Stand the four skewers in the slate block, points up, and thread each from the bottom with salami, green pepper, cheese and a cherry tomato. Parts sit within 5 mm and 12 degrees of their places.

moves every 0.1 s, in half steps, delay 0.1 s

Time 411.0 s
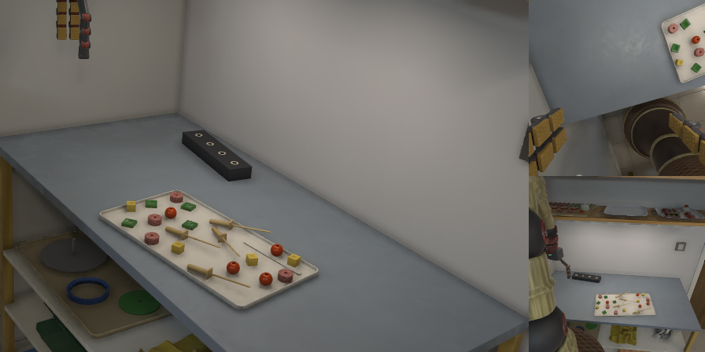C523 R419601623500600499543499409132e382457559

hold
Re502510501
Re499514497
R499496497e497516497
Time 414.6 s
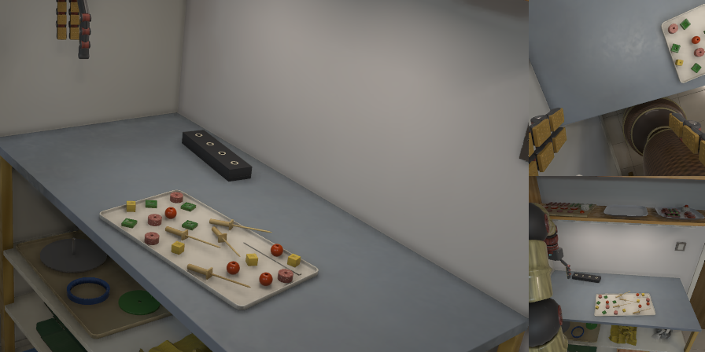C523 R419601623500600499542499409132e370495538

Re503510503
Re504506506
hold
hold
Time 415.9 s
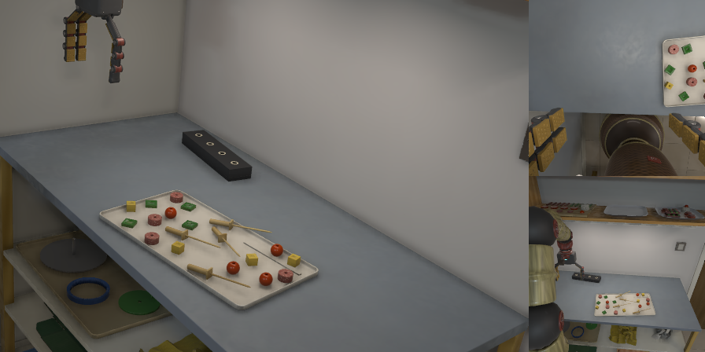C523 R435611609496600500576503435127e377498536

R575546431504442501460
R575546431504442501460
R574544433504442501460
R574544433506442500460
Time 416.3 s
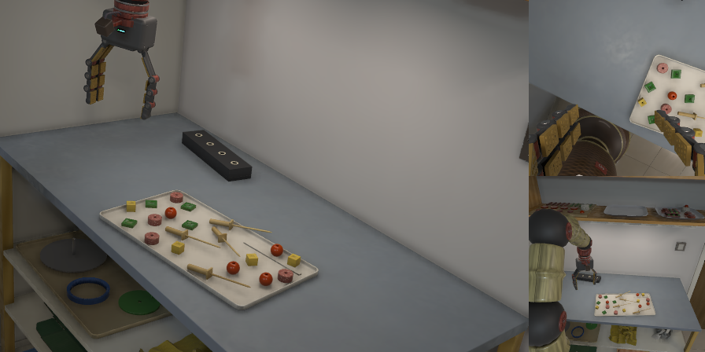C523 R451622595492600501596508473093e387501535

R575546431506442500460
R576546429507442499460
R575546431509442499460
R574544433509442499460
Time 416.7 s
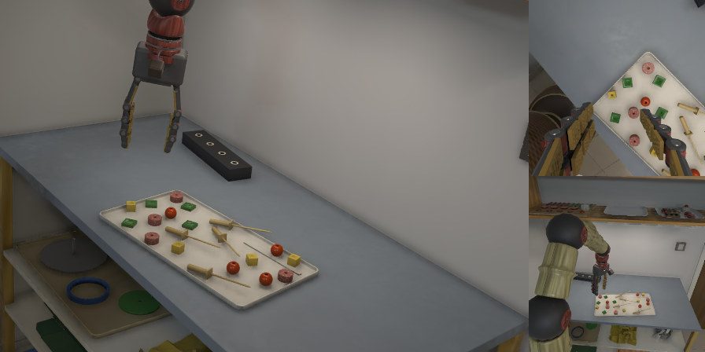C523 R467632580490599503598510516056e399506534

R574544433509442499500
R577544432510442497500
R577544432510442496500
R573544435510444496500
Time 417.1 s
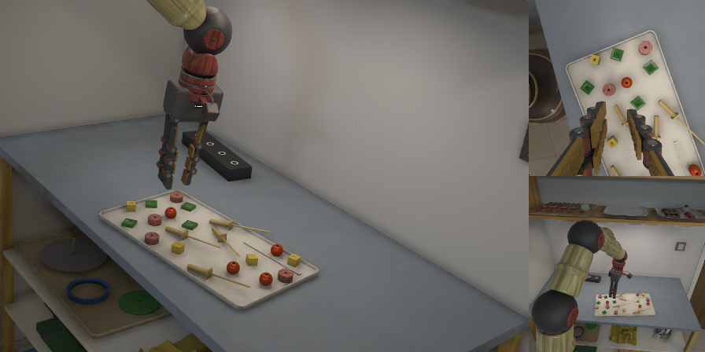C523 R483642566487599506583507556021e413514530

R563538443509450495500
R552530452508460497500
R535518467506472496500
R521510480503482497500
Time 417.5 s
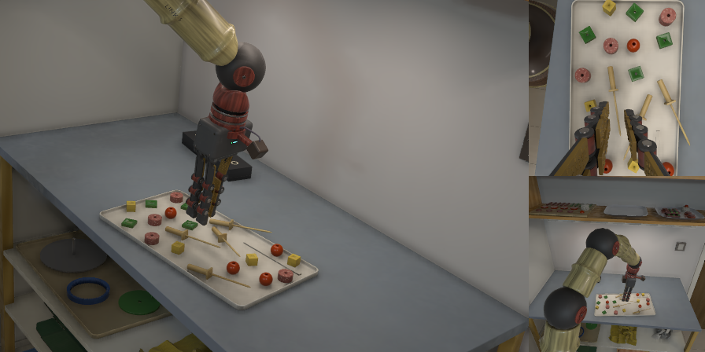C523 R496650554486599509560501580021e423521526

R509502493
hold
hold
hold
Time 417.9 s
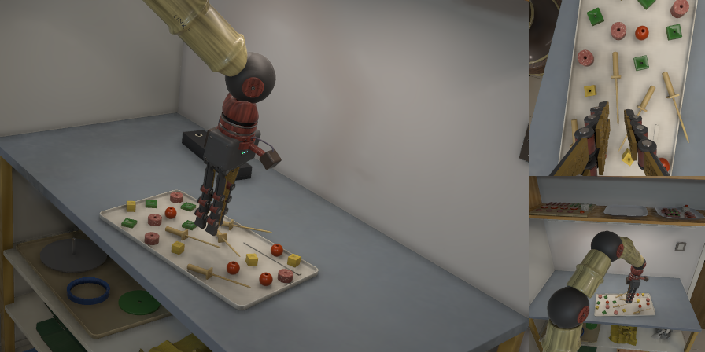C523 R498652553486599509555500583021e424522526

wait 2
R498496499
R497494501
hold
R498496499
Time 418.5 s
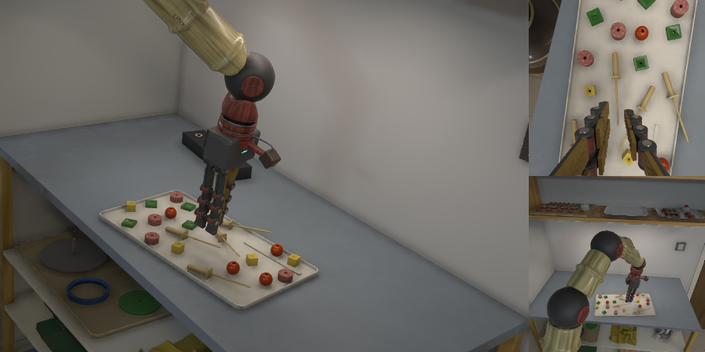C523 R498651553487599509555500583021e423522526

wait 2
R496502500500500500491
R496510500
R495524502
R495532502
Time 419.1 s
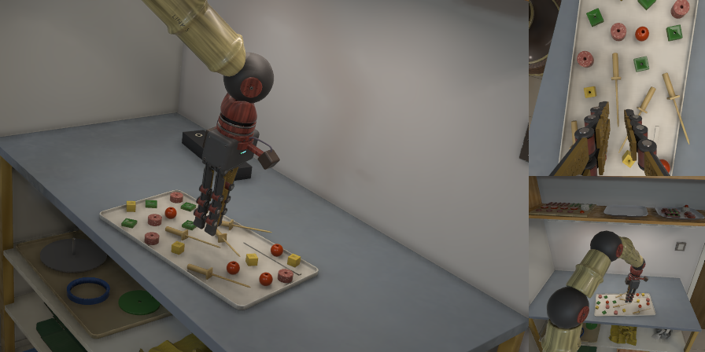C523 R497653553487599509555500583021e424523526

R495536502
R496534500
R498526499
R498516499
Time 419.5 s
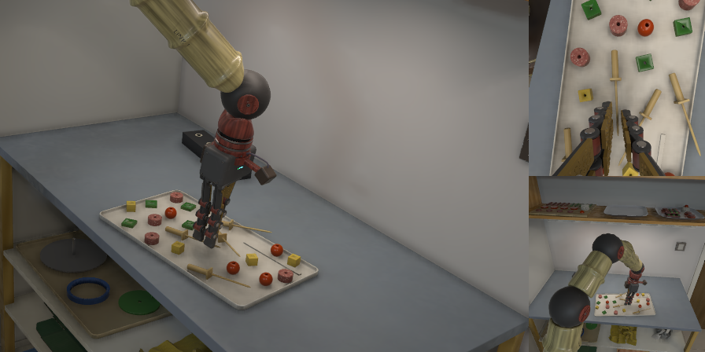C523 R496661553486599509555501583012e427526527

hold
hold
hold
R498498499500500500488
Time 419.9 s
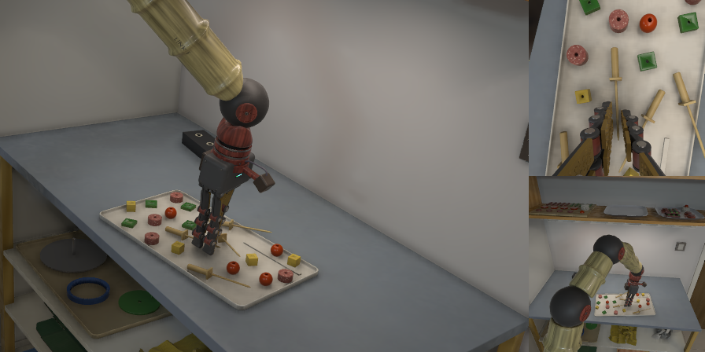C523 R497663553487599509555500583012e427527527

hold
hold
hold
hold
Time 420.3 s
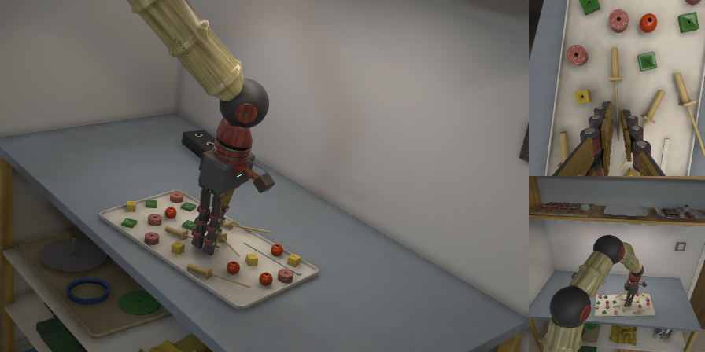C523 R497663553486599509555500583010e427527527

hold
hold
hold
hold
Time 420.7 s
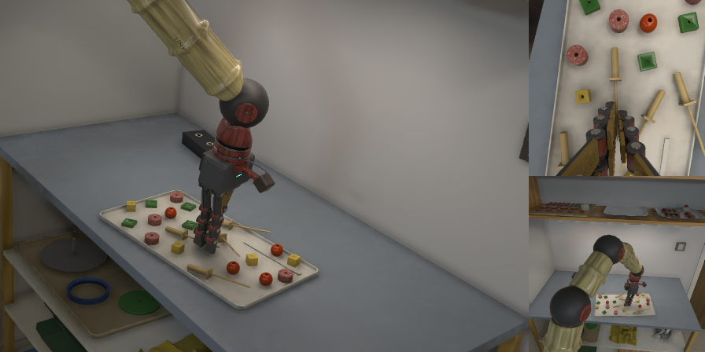C523 R497663553486599509555500583002e427527527

hold
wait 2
R498488499
R498476499
R499458502
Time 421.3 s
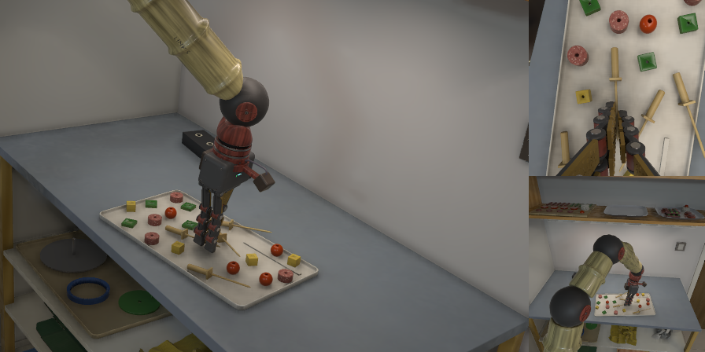C523 R496661553486599509555500583002e427526527

R500446506
R498442516
R496446526
R495460524
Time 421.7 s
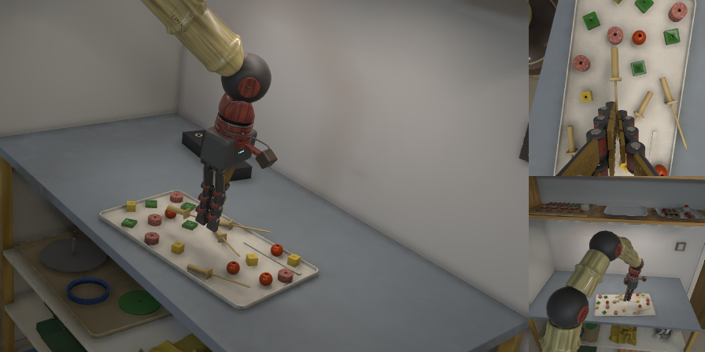C523 R496650557487599509555500583002e422521528

R497474514
R498488506
hold
hold
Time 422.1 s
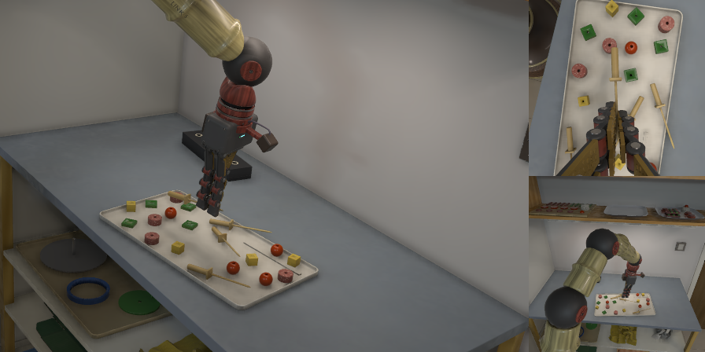C523 R496647559486599509555500583002e421520528

hold
R498496506498498499500
R497494514494498498500
R494492526486496497500
R492492538479494494500
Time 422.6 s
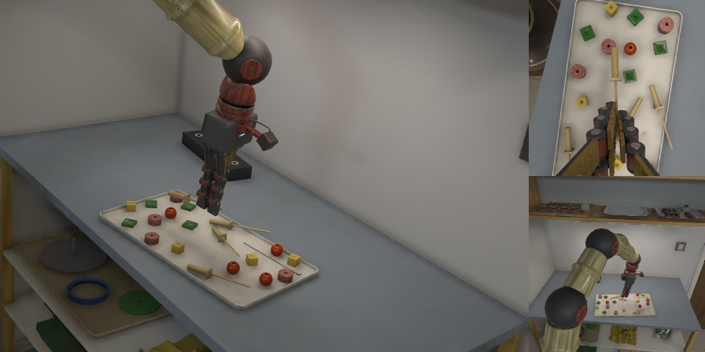C523 R496647561487599505554502584002e421520531

R490490552473494492500
R488488562468492489500
R489488566467490487500
R489488566471488482500
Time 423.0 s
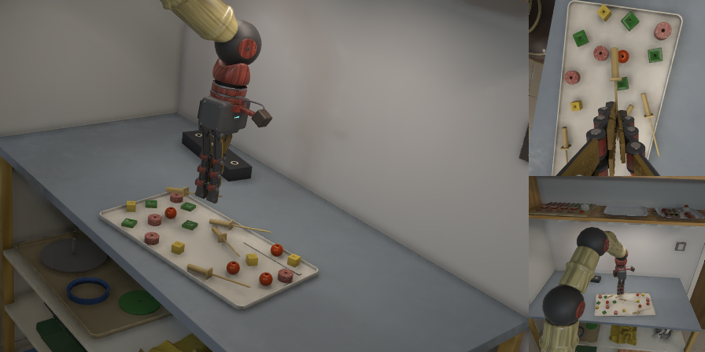C523 R494645573494598484550517585002e418522544

R489488566473488481500
R487486566474486479500
R489486566475486475500
R489488565478484474500
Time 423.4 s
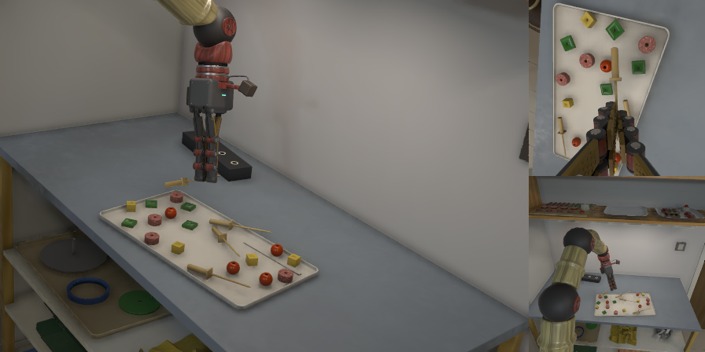C523 R492643587511593464546528585002e412525558

R491486565481484473500
R490486567483482472500
R489486566488482471500
R489486566490480470500
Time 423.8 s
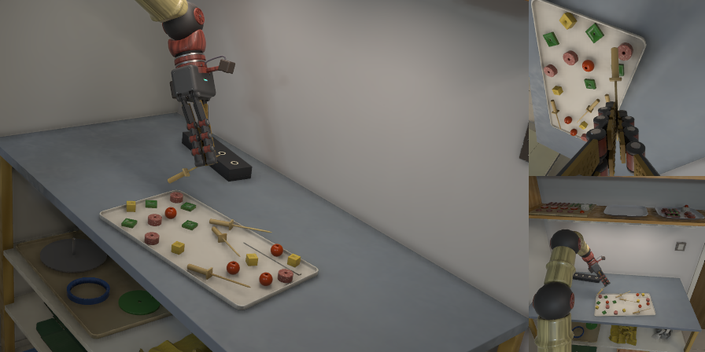C523 R490641602534582454541531586002e405528569

R490486567493478469500
R489486571495478470500
R486484583496478473500
R485482597498478473500
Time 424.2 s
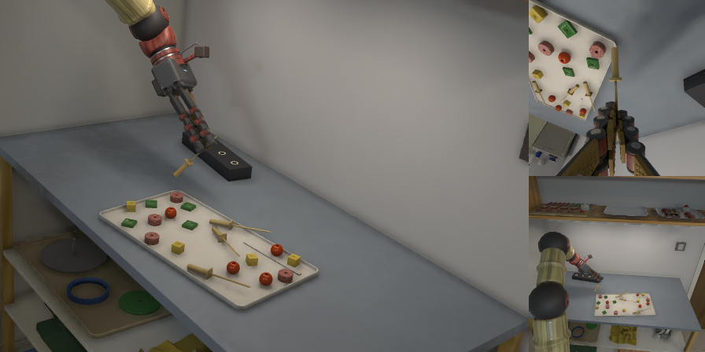C523 R488638618558569457534528590002e397531577

R485482604500476474500
R485482604502474473500
R485482597506472474500
R485484591507470477500
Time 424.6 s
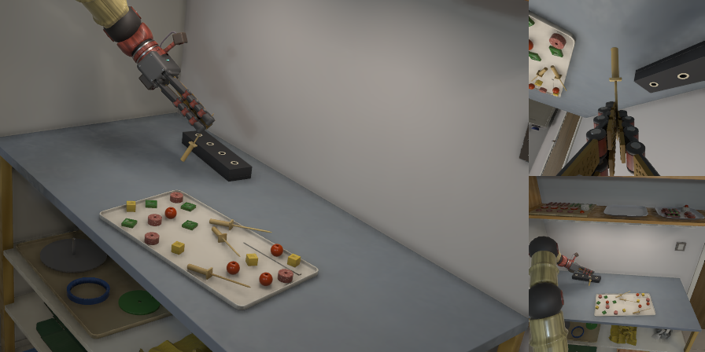C523 R485635640577556468523523595002e391537585

R488484585509470478500
R488486579509470478500
R489488571510468480500
R490490563511468483500
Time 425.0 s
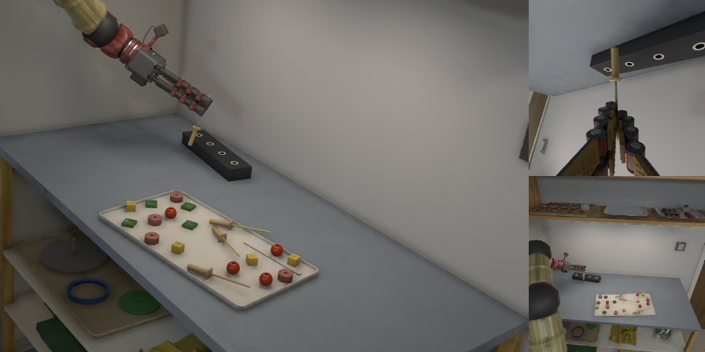C523 R482633659589543489505515599002e386540588

R491488555513468484500
R494488547512466485500
R495490541511466487500
R496492533513466490500
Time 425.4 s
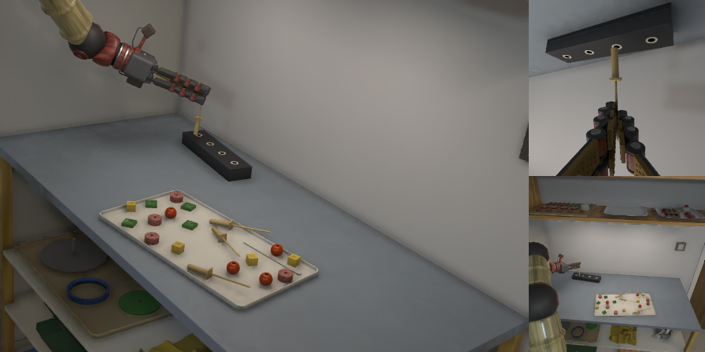C523 R481631672593532514482507598002e385540586

R497494525512468492500
R499496514509472493500
R499498508506478496500
R499502504505486498500
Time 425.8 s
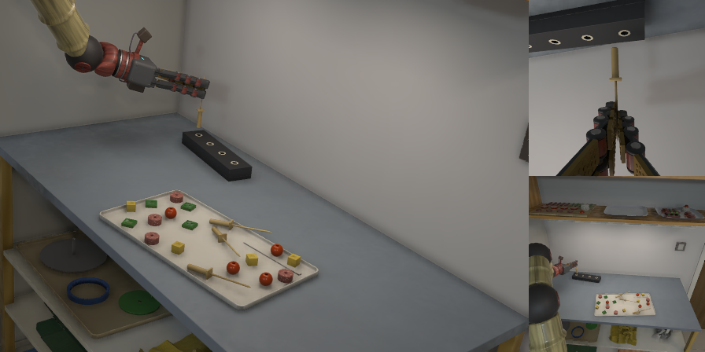C523 R479630678590525537462502592002e386540582

R500510500
R501512498
R501508496
hold
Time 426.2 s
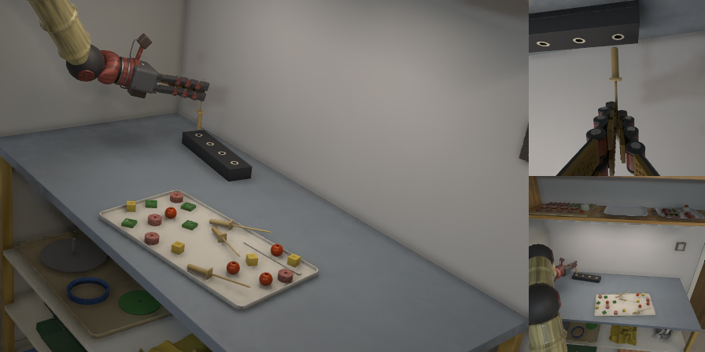C523 R480633679588524541458501591002e387542582

hold
hold
hold
hold
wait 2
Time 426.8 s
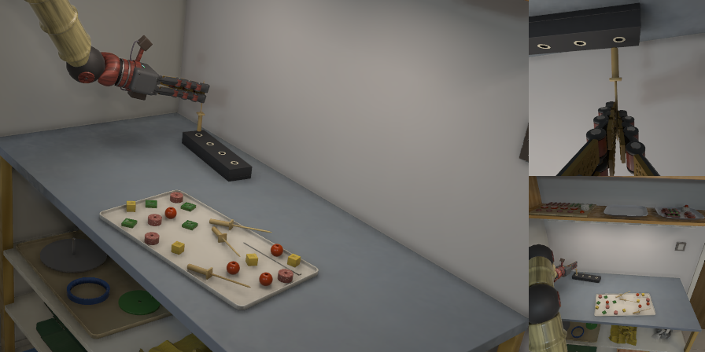C523 R480633678588524541458500591002e387542582

R500496496
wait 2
R499494497
hold
R498496499
R498502506501498498500
R497506507
